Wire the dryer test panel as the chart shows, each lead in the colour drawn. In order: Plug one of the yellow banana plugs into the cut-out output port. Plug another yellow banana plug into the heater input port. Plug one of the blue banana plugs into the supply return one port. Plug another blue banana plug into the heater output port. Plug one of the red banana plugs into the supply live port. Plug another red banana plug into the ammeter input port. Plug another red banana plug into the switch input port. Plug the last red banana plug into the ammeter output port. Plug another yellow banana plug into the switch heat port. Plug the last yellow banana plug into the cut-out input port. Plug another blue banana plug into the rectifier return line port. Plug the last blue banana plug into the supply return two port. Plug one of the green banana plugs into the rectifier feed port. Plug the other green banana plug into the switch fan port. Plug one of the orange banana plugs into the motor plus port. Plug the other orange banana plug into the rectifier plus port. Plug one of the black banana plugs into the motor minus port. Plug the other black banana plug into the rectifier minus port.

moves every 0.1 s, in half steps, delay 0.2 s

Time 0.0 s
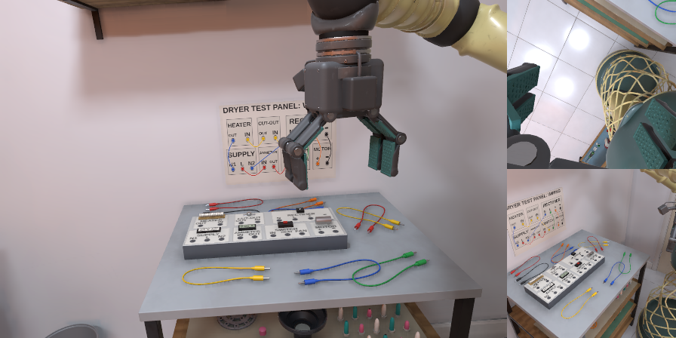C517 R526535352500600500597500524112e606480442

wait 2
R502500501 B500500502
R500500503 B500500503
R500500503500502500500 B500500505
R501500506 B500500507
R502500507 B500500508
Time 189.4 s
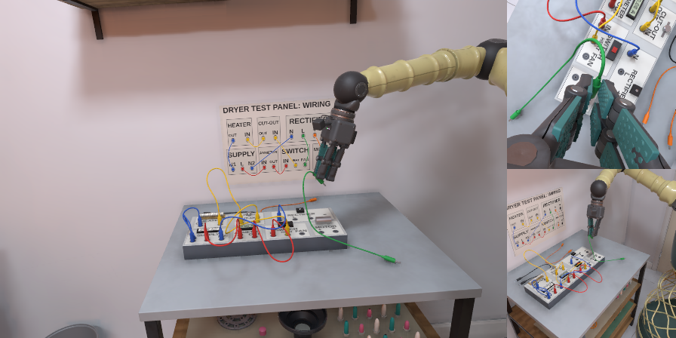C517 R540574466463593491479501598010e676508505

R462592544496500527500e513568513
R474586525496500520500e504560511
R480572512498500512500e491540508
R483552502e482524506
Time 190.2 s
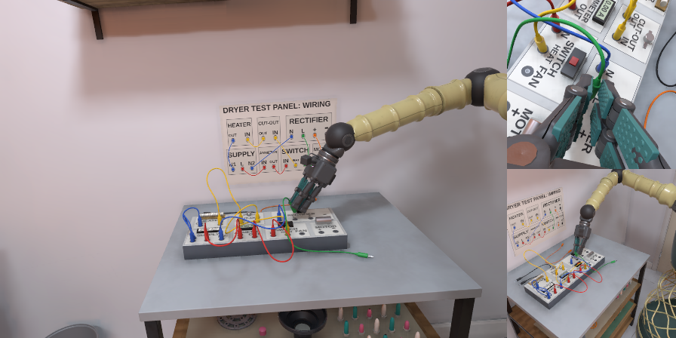C517 R528600477445582487477500597010e674525508

R501500498
hold
hold
hold
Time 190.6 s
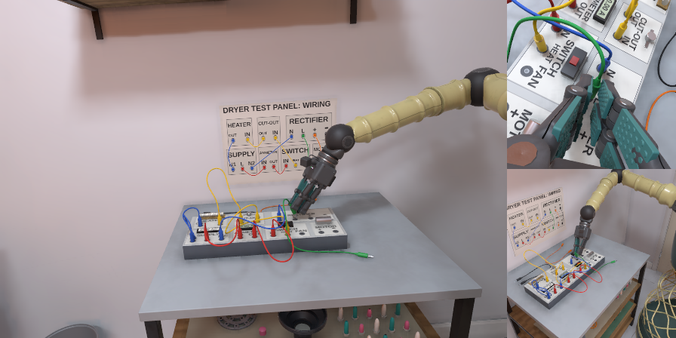C517 R528600477445582487478500597010e674524508

R497504497
R494508495
R493508497
R494506498
R495504496
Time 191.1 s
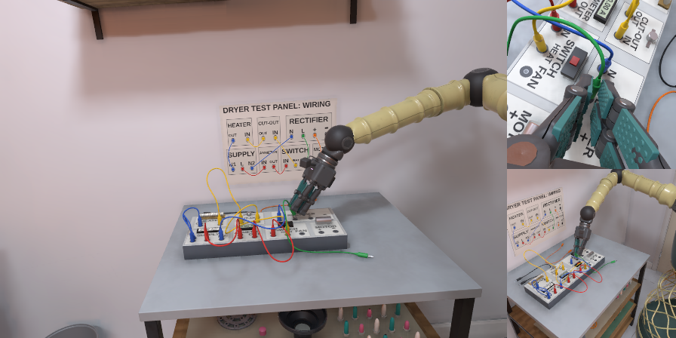C517 R527601476445582487478500597010e672525509

R497504497
R498506499
R500508497
hold
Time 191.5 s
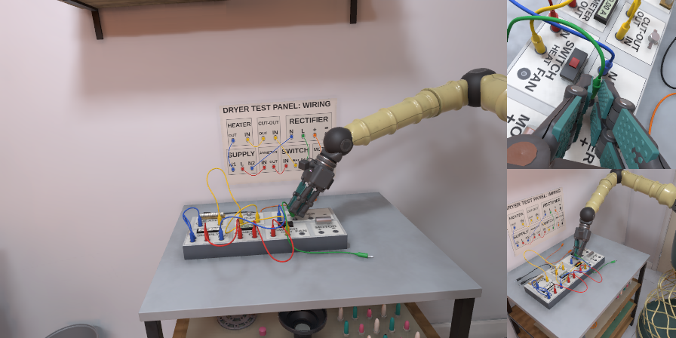C517 R526602476445582487478500597010e672525509

R501504498500500500500
hold
hold
R503500500501500486500
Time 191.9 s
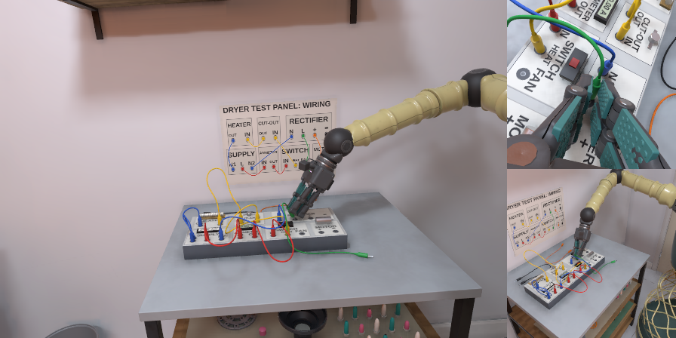C517 R526602476444582487478500597010e672525509

R506496499504500473500
R507496501508500468500
R507496501508500468500
R509496502508500468500e445468494
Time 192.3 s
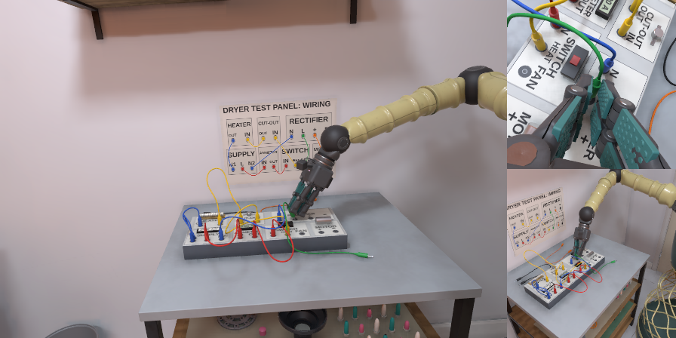C517 R527602476454588489477500597010e665519508

R506496502508500468500
R506496499508500468500
R504496501508500468500
R503496500508500468500
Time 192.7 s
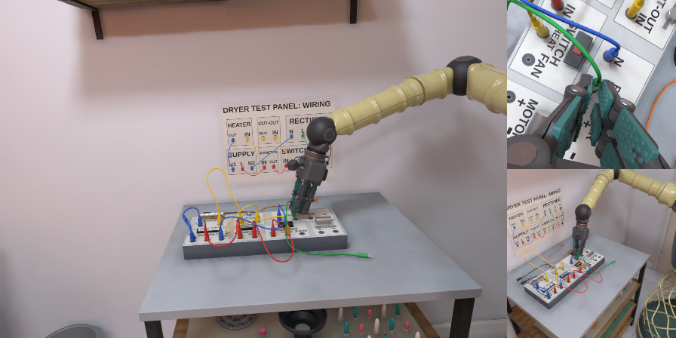C517 R528600476475597494477500597010e654512507

R500496500508500468500e433474487
R496494499508500468500
R496496499507500469500
R497502497505500481500
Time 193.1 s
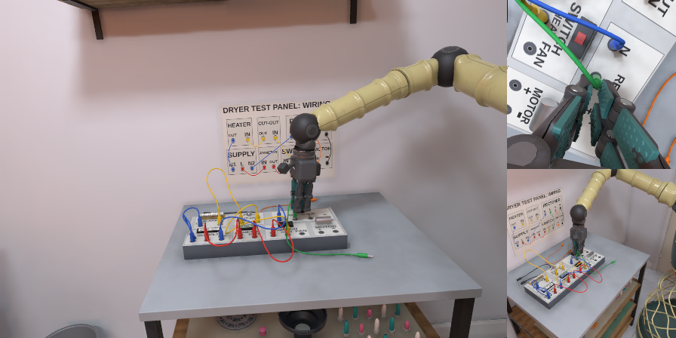C517 R529599476498600500477500597010e639506504

R501510498
R503514500
R502516501
R500520500
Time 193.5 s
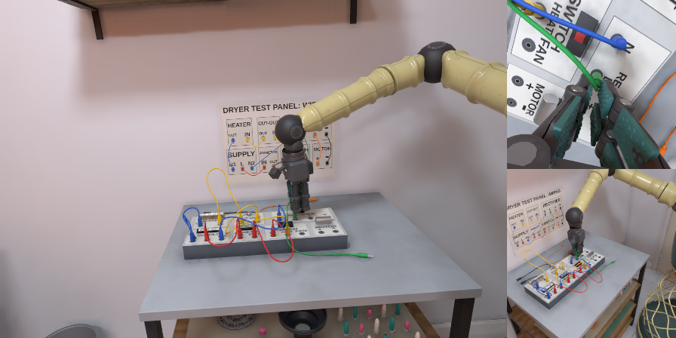C517 R528600476509600503477500597010e634504502

R500522500
R500518500
hold
hold
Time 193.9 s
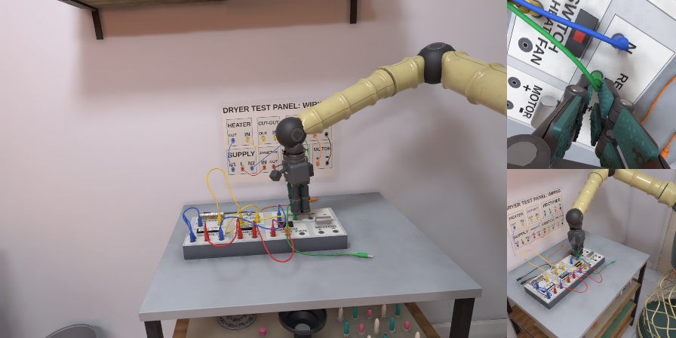C517 R528601476509600502477500597010e633505502

R500510500
R500506500500500497515e500508503
R500504500
hold
hold
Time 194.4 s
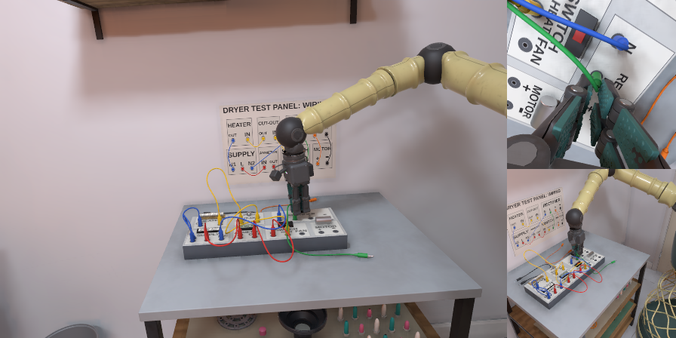C517 R528602476510599502477500597020e633506503

R498494499
R498478499
R501456496500502500506
R510426485501506496500e513462490
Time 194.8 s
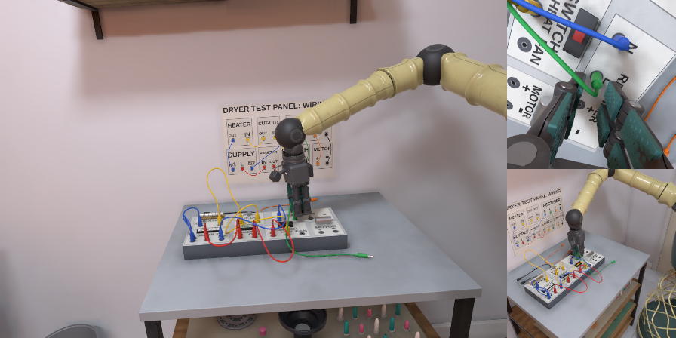C517 R528601476510599502477500597025e633505502

R522408469502512488505e510452485
R548424444502520481500e505448481
R574456418503526474500e502454481
R586482407503528471500e497466485
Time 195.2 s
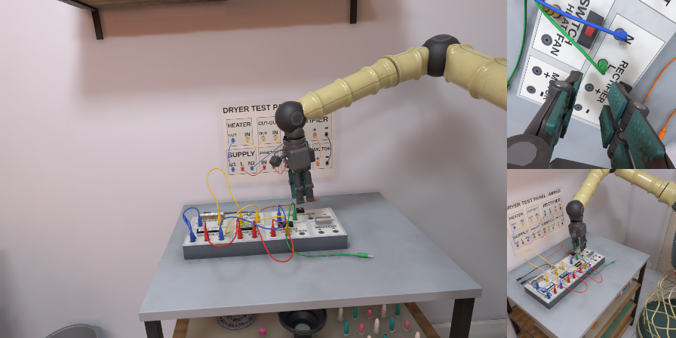C517 R532585472515599502484500599033e636495499

R587500403500528472500e492476488
R584526406498528470500e484492495
R578552417496528471500e476508498
R558578439495526475500e467532506
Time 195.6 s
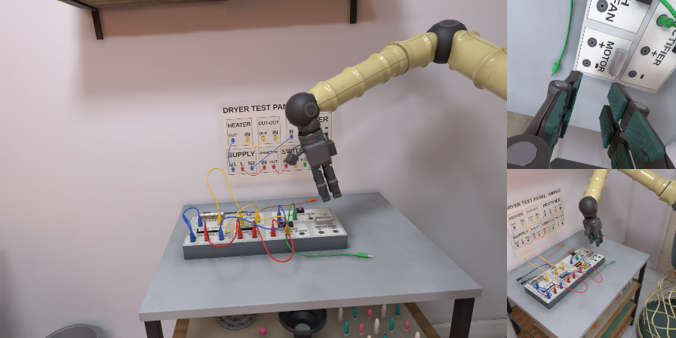C517 R550582452534594499505500600033e635489497

R540592458495522481500e461546510
R526582472496514486500e467544509
R515556484498508490500e481530508
R506526492498504496500e489518504
